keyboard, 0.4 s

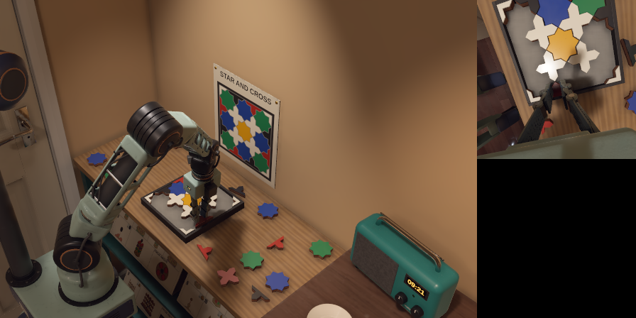R -113 1192 1232, -8 99 10, 75 -1 66, 19. Base. Camera 1241, 0 62 78, 100 0 0

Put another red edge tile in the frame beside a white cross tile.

> f8 x9
